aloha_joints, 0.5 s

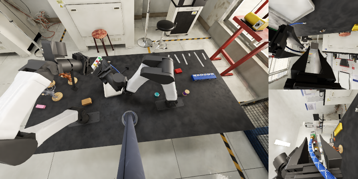R joints 70 26 130 -79 126 -107, 344 95 198, 82 54 18, 24 -3 -97, 40. L joints 18 -36 126 41 76 -17, 303 189 190, 62 -46 -63, 64 77 6, 21. Camera -98 -11 625, 45 -8 -89, -18 -98 0
[0.319, -0.627, 2.193, 0.717, 1.323, -0.291, 0.29, 1.230, 0.452, 2.273, -1.385, 2.207, -1.864, 0.54]

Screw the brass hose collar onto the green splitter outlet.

[0.319, -0.627, 2.193, 0.717, 1.323, -0.291, 0.15, 1.230, 0.464, 2.246, -1.368, 2.207, -1.865, 0.54]
